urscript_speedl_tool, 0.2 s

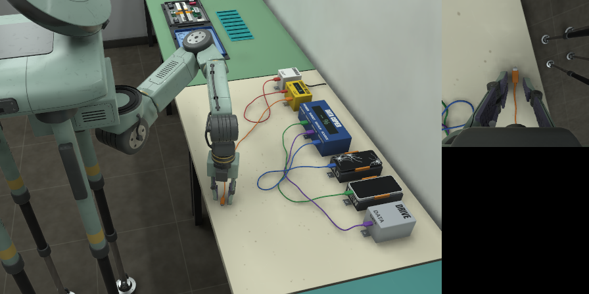R 8 954 881, 0 100 0, -99 0 11, 30. Base. Camera 972, 0 66 75, 100 0 0

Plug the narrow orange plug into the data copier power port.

speedl(in_tool([0.001, 0.000, 0.008, -0.01, 0.00, 0.01]), a=5)
rq_move(192)
set_base([0.000, 0.000, 0.00])
